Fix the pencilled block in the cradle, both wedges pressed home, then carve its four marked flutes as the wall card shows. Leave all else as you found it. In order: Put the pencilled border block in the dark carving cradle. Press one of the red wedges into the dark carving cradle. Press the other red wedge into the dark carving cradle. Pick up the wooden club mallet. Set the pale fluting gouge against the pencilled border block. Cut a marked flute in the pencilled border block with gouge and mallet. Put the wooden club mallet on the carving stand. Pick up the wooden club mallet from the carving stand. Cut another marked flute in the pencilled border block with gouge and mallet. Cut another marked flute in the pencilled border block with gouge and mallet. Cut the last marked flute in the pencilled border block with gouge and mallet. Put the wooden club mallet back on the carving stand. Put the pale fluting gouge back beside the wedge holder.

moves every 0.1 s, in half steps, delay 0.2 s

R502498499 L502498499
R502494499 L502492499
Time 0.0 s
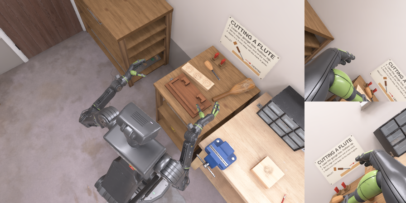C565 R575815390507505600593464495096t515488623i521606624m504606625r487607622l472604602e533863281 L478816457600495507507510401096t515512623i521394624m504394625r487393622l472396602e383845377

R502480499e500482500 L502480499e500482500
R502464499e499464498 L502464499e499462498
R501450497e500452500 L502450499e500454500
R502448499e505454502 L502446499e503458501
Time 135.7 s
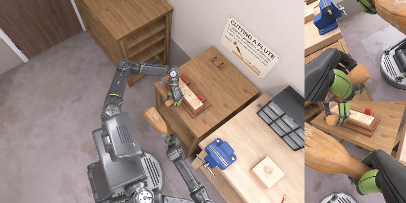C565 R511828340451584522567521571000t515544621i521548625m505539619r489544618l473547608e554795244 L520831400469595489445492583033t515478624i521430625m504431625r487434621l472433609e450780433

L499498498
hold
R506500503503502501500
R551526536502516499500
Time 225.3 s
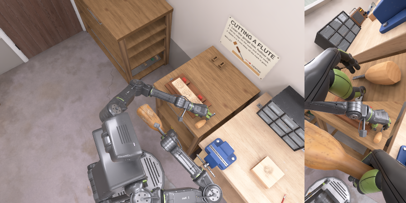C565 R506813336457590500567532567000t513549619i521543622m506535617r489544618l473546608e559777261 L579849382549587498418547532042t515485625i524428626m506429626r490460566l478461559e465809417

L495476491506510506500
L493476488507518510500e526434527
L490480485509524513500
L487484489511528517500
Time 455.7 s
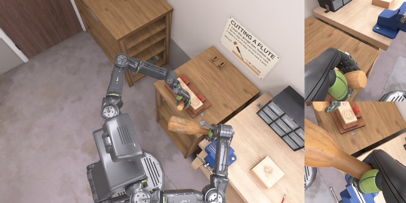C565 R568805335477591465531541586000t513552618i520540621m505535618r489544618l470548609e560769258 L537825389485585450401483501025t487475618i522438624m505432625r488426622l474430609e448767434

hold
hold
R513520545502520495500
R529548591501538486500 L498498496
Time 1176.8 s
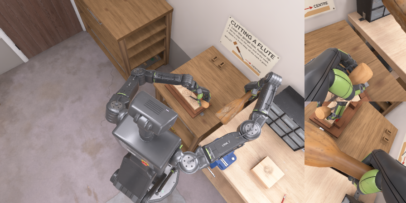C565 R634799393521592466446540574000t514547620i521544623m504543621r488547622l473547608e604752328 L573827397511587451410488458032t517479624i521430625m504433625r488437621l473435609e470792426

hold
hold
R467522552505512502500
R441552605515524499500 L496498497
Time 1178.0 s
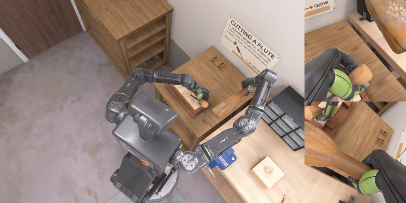C565 R634799399523592468446539574000t514546620i521543623m504542621r488547622l473547608e601754334 L573827398511587452410488458033t514479624i520431625m504432625r487436621l473435609e470792426

Lt503462486i500522493
hold
hold
hold
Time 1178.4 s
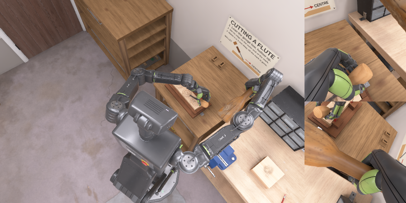C565 R636798398523591467443540571000t514546620i521544623m504542621r488547622l473547608e598752338 L573827399511587451410488458032t515479624i521431625m504432625r487437621l473435609e470792426

hold
L496498497
L496498497
hold
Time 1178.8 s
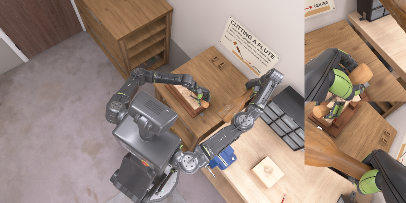C565 R636798397523591467443540572000t514546620i521544623m504542621r488547622l473547608e598752338 L573827398511587451410488458032t515479624i521431625m504432625r487437621l473435609e470792426

hold
hold
L494492497
L492488493
L490494494
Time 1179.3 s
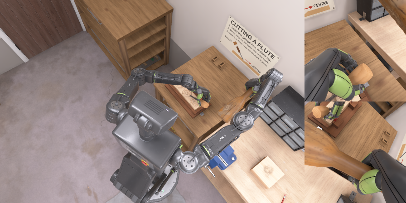C565 R636798398523591467443540572000t514546620i521544623m504542621r488547622l473547608e598752338 L573827398511587451410488458032t515479624i521431625m504432625r487437621l473435609e470792426

L493502495
hold
hold
hold
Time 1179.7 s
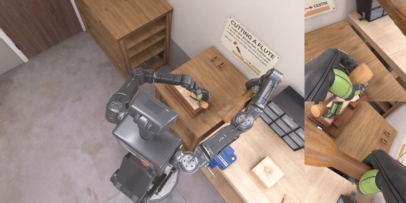C565 R636798397523591467443540572000t514546620i521544623m504542621r488547622l473547608e598752338 L572827397511587451410488458032t515479624i522431625m504432625r487437621l473435609e469792426

hold
hold
L496498500
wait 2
L496496500
hold
R484498495497502504500
R465520512504514503500
R445542529513528502500 L497498499
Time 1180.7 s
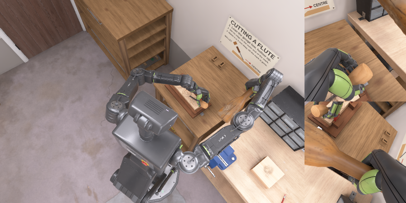C565 R636798398523591467443540572000t514546620i521544623m504542621r488547622l473547608e598752338 L572827397511587451410488458032t515479624i522431625m504432625r487437621l473435609e469792426

R434556547517534502500
R430560572518538499500e506532494 L496498497
R449538557512524501500e495518512
R524460455489484508500t513535478e499484498 L498494496
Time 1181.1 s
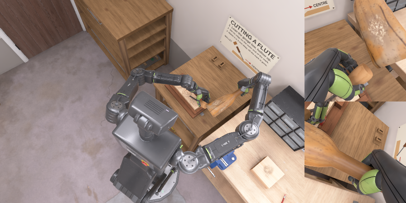C565 R626808406519594473459533585000t514546620i521543623m504542621r488547622l473547608e604757329 L572828397511587452410488458032t515479624i521431625m504432625r487436621l473435609e469792426

R579400380473460512500i496470477e501458490 Lt512461486i499518494r501507498
R568416395481468510500t513534479e499466494
R522464452490486510500t513533479e495486507
R498490492
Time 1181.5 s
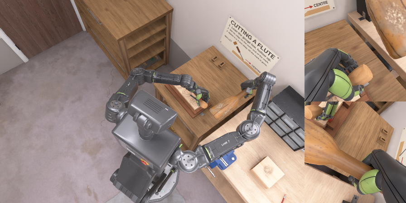C565 R633801396522592468448539576000t514547620i521544623m504542621r488547622l473547608e605754327 L572827397511587451410488458033t514479624i521431625m504433625r487436621l473435609e469792426

Lt503462487i499522493
L494498506
R493492495
R496492493499502503500 L497494495
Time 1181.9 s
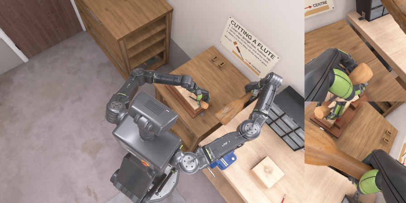C565 R634799394521592467444539573000t514547620i521544623m504543621r488547622l473547608e604752328 L572828397511587451410488458032t517479624i521430625m504432625r487437621l473435609e469793426

R498494496500504500500 L495488491502502499500
R503496505502504495500 L491478491502504499500
R508498519505508488500 L485464490503506501500t502462486
R512498527508512482500 L481456485503510501500
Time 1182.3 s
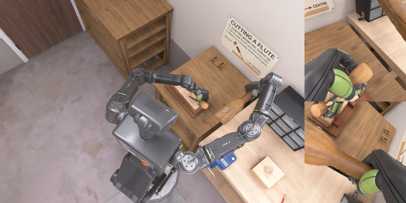C565 R635799394523592468447540575000t514547620i521544623m504543621r488547622l473547608e604752327 L572826396511587452409489459032t517479625i521430625m504432625r487437621l473435609e469792426

R520500533510514476500 L482458480504516500500
R525500534513514473500 L486468474508522498500
R524502537514516472500 L489484467511530499500
R524502537514516472500 L490496465512536501500
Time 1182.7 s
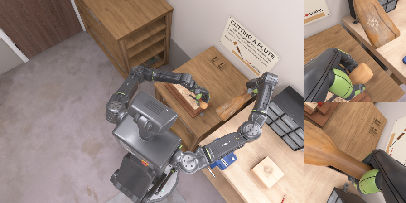C565 R641800401537589473461541582000t514547620i521544623m504543621r488547622l473547608e605752327 L569819393506588453406490467032t516479625i521430625m504432625r487437621l473435609e469789428

R524502537514516472500 L492502464512538501500
R524500537514514472500 L493504465512538498500t501463486
R518502533514514472500 L492504468512538498500
R511502524514516472500 L492504468512538501500
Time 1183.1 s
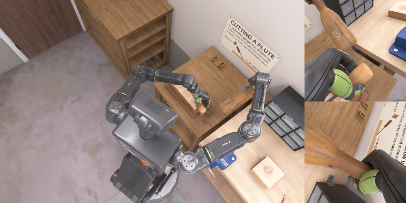C565 R648802409554581478480538591000t514547620i521544623m504543621r488547622l473547608e605753327 L567819386495592461401492492032t516479625i521430625m504432625r487437621l473435609e473787427

R499502507513516473500 L493504465512536501500
R486502491514514475500e509492479 L493506465512536498500
R472506478512512475500e512492471 L495510469512536498500
R465506473513512477500e511498474 L498514476513536500500
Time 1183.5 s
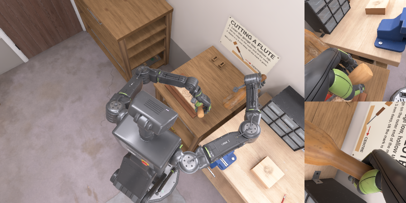C565 R651803414569569479499530595000t514547620i521544623m504543621r488547622l473547608e605754327 L566820379486595472402491519032t515479624i521431625m504432625r487437621l473435609e478786425

R465506473512512480500e508504482 L499520482512538501500
R470504478510510485500e505506488 L501524486511538499500
R478502485506508490500e503508496 L501524486512536498500
R486496491504506495500e501504502 L503524485512536498500
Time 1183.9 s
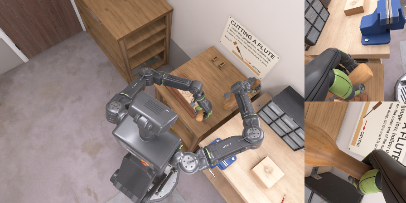C565 R645805408580557480511519598000t514547620i521544623m504543621r488547622l473547608e607753320 L566825375481597485411489545032t515479624i521431625m504432625r487437621l473435609e484785422

R491494496e499500503 L504524486512536498500
R494496497501500502500e499500503 L502528487513536500500
R495494498e499500503 L502534487513536500500e532496476
Re499502503 L508538489511534499500e531492477
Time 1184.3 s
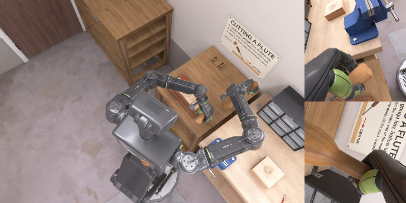C565 R644806407582554479515516598000t514547620i521544623m504543621r488547622l473547608e608753319 L567831373480598499426485566032t515479624i521431625m504432625r487437621l473435609e490786418

L510544493510528497500e529494478
L510548497508522498500e525504475
L509548500506518499500
R495494498502500504500 L508542498504514500500
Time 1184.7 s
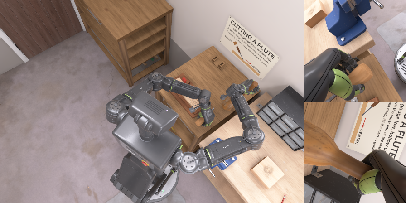C565 R644806407582553479515515598000t514547620i521544623m504543621r488547622l473547608e608754319 L569840372481598512443479580032t515479624i521431625m504432625r487437621l473435609e496785413

L504528500504510498500
L500514500504506498500
L497504499
hold
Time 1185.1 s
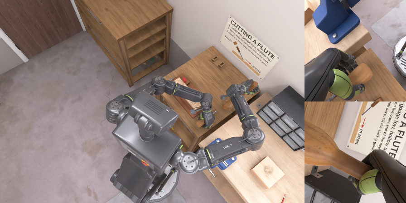C565 R644806407582554480515515598000t514547620i521544623m504543621r488547622l473547608e608754319 L572849372483597516451477584032t515479624i521431625m504432625r487437621l473435609e499788408

L497498499
hold
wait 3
R496494502
R496494505
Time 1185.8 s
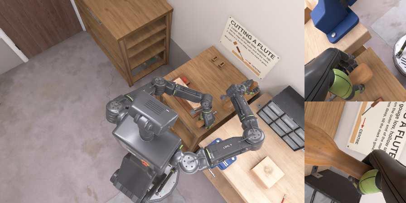C565 R644806407582554480515515598000t514547620i521544623m504543621r488547622l473547608e608754319 L572849372483597517452477584032t515479624i521431625m504432625r487437621l473435609e500788408

R496494505
hold
hold
hold
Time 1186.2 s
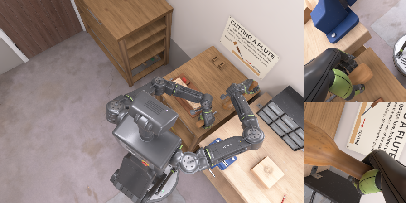C565 R644806408582554480515515598000t514547620i521544623m504543621r488547622l473547608e608754320 L572849372483597517452477584032t515479624i521431625m504432625r487437621l473435609e500788408

R495500498 L496502497
R495508498499500498500t510526486i496475484m501495497 L497508499
Rt504509496i498491495m500498499 L497514499
R495506498t500499500i500501500m500501500r500501500l500501500 L496516500
R494512497497500504500t500497500i500503500m500503500r500504500l500503500 L497512499
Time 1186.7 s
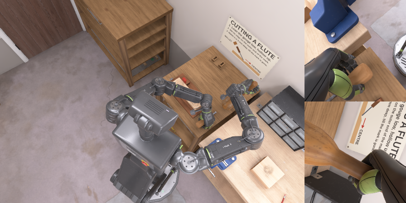C565 R644807408583552480515514598000t514547620i521544623m504543621r488547622l473547608e608754320 L572850372483597517451477584032t515479624i521431625m504432625r487437621l473435609e500789408

R489520497496498505500t500494501i499504500m500505501r500506500l499505500 L498506501
R485524497496498505500t500485504i499514501m499512502r500512500l499511501
R483524498496498502500t501479505i499516500m499514503r500512500l500512501 Lt501471492i499517495m500508498r501503499
R482524496496498502500t500473506i500511502m498514505r500508500e498504508 Lt500490498i500506499m500503499r500501500
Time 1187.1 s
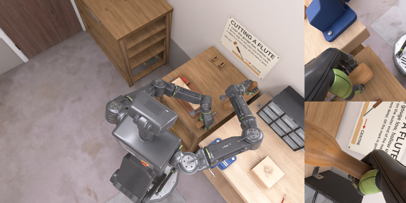C565 R643809407582553480514516598000t514547619i522548624m504544621r488551622l472550608e608755320 L572853372483597517452477584032t515479624i521431625m504432625r487437621l473435609e500791407

R482524496495498503500i500503501m500509503l501506500 L497498499499500498500t500501500i500499500m500499500r500499500l500499500
R485520497496498505500t500501501i499499501 L496498500t500503500i500497500m500497500r500497500l500496500
R486516496497498504500t500507500i499499500m501502500 L496498500498500496500t500504500i500495500m500495500r500495500l500494500
R492508498t500509500 L496498500495500496500t500514499i500483500m500484500r500483500l499481500
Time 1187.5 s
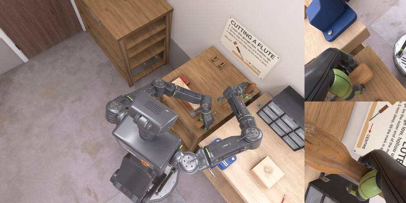C565 R640814407581554479512519597023t515523624i522563626m503559625r488562622l472562609e607756321 L572853372484597517451477584035t515480625i521430626m504431626r487436621l473435609e499791407

Rt500508500i500494500m501495500r500495500l500496500 L497496499494500494500t500511500i500487500m500486500r500482500l500484500
R497496499t500501500 L496496500496500493500t500506499i500494499m500492499
Ri500494499m500495500r500494500l500496500 L496498502495500491500t500499500l500496500
Ri500494500m500495500r500494500l500496500 L496498502494500489500l500497500
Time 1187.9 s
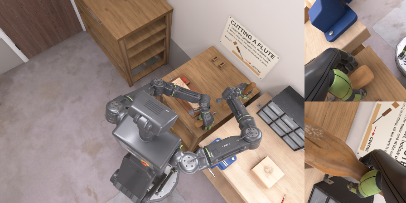C565 R638817407581556479511520597014t515531625i521561626m504560625r488561622l473563609e607757321 L572853372486598514451481585061t515492624i521415626m504417626r487420622l472418609e498792408

Ri500495500m500495500r500494500l500496500 L495498503493500488500
Ri500496500m500495500l500496500 L495496503492502489500
Rt501516496i499493497m500497499l500495500 L495496503491502487500
Rt504534486i499484492m501493496r500496500l500495500 L496498502490500485500
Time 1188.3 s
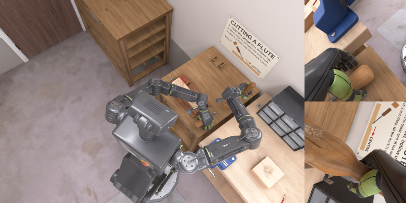C565 R638817407581556479511520597008t515530625i521553626m504553625r488553622l472557609e607757321 L572853372494599510450488586060t515491624i521416625m504416625r487415621l473413609e494794411

Rt507546473i498476486m501489493l500495500 L495500503491500487500
Rt508541473i500473483m501490493 L496498502495500491500
Rt508538475i501470482m500490494r500498499l500497500
Ri498469481m501489494
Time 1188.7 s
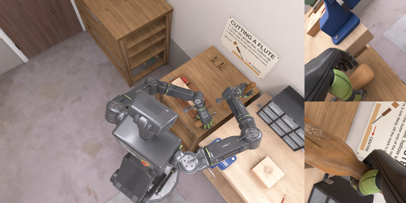C565 R638817407581556479511520597000t514543622i517550625m505549623r488549622l472551609e607757321 L572853373503600503450499586060t515491624i521416625m504416625r487415621l473413609e489798413

Rt508535477i497469481r500499500
hold
hold
R496498500
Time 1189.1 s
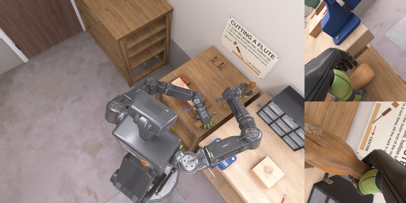C565 R639817407581555479511520597000t515545621i521550625m506547623r488547622l472549609e607757321 L572853373505600502450501586060t515491624i521416625m504416625r487415621l473413609e488798413

Ri496468480
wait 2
L494498501t500496500i500503500m500501500r500505500l500505500
L492500502t501485499i499508500m500503500r500506500l500507500
L492500502t500495500i500506500m500505500l500505500
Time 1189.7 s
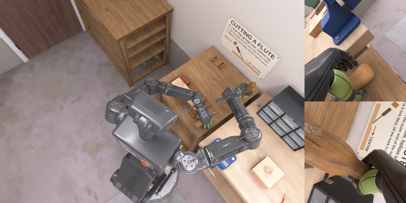C565 R639817407581555480511520597000t515545621i521549625m506546623r488547622l472548609e607757321 L572853373505600502450501586060t515491624i521416625m504416625r487415621l473413609e488798413

L494498501500502500500t500496500i500505500m500505500r500505500l500505500
L496498500t499498500i500505500m500505500r500505500l500505500
Lm500505500r500505500l500505500
Rt506535477i496468479 Lt500497500i500504500m500504500r500505500l500505500
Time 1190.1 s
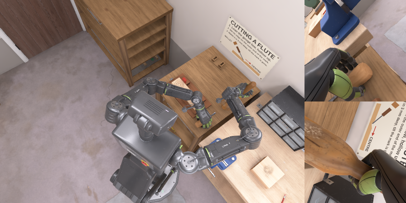C565 R638817407581556480511520597000t515545621i521549625m506546623r488547622l472548609e607757321 L571854373505600502450501587046t515483624i521423625m504421625r487422621l473421609e487798414

Lt500497500i500504500m500504500r500505500l500505500
Lt500501500m500504500r500505500l500505500
Li500499500m500504500r500505500l500505500
Ri496468479 Lm500504500r500505500l500505500
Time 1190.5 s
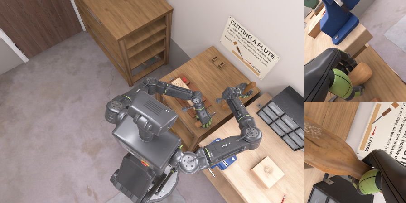C565 R638817407581556480511520597000t515545621i521549625m506546623r488547622l472548609e607757321 L571854373505600502450501587038t515480624i521428625m504426625r487429621l473427609e487798414

Rt507535478 Lm500504500r500505500l500505500
Lm500504500r500505500l500505500
Ri496467479 Lt501488498i500505499m500502499r500499500l500498500
Lt502474494i500512498m500504498r500497500
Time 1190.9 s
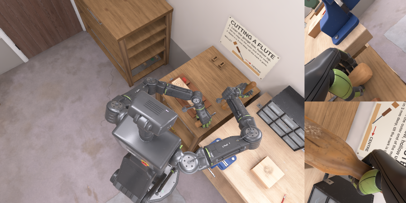C565 R638817407581556480511520597000t515545621i521549625m506546623r488547622l472548609e607757321 L571854373505600502450501587038t515482624i521427625m504431625r487435621l473434609e487798414

Lt503466489i499516496m500507497
R496496500i496467478 Li499517496m501510497r500502499
Lt502468489i499520495m501513496r501506498l500501500
Li500521494
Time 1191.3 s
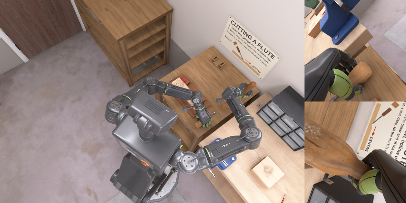C565 R639817407581555479511520597000t515545621i521549625m506546623r488547622l472548609e607757321 L571854373505600502450501587033t515477624i521428625m504430625r487433622l473432609e487798414

Ri496467478 Lt502467488r501504499
Lt503466487
L497496499t503465487i499521494m500513496
R497494499 L495488498499498498500e500490504
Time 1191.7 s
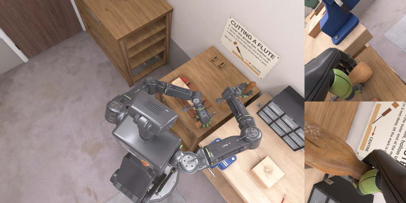C565 R638817407581555479511520597000t515545621i521549625m506546623r488547622l472548609e607757322 L571854373505600502450501587032t515477624i521429625m504431625r488435621l473433609e487798414

R497490499 L492476498497496499500r500504499
R501484502497498504500 L490458499497492499500
R508476507497496506500t507535478 L487442498497490499500
R517472511493494513500i496466477 L485432497496488500500
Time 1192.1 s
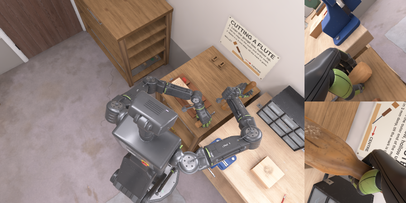C565 R638817407581555479511520597000t515545621i521549625m506546623r488547622l472548609e607757322 L571852373505600501449501586032t516477624i520429625m503431626r488435621l473433609e486797415

R524468514490490519500 L482430496494484501500
R530468518488488525500 L484438500494480501500
R531470520489486526500 L486446503492476502500t501464487m501513495
R519472510488486529500t507535479 L490456507489470501500e480482518
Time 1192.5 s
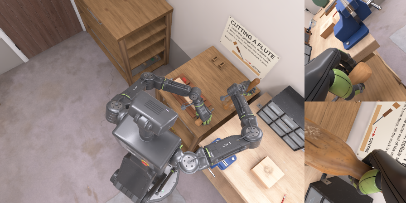C565 R643814409577560479505527596000t515545621i521549625m506546623r488547622l472548609e607755322 L568839373505600499441504581032t516477624i520429625m503431626r488435621l473433609e483792420

R505474497487486530500 L491466509489466501500
R486474483484484529500 L490470510489464501500
R471476472485484531500m500490494 L490472507488466502500
R460474465484484534500i496465476 L491472509488466502500
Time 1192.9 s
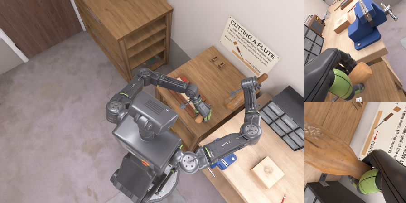C565 R648809412567572480490535593000t515545621i521549625m506546623r488547622l472548609e606754325 L566830374504600493425508566032t515477624i520429625m504431625r488435621l473433609e478789424

R456476460482482535500 L492472511488464502500
R457476457481482533500e500492500 L492472511488462502500
R458476459481484533500i495465476e497492504 L492476515488462502500
R458476459481484535500e496494509 L494480519489464501500
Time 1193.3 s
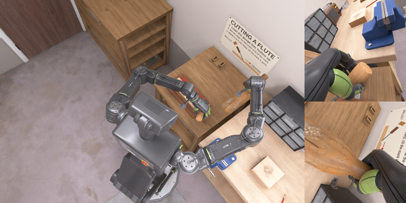C565 R641806405553582479471541586000t514545621i521549625m504545622r488547622l472548609e607752322 L565824376505599485411511543032t515477624i520429625m504431625r488435621l473433609e473788426

R458478459481484535500 L499486523489464501500
R459480463480486531500i495464476 L503490526488464502500
R464482467483488527500 L503494530488464502500
R473486476486490521500i495464475 L503494530489464501500
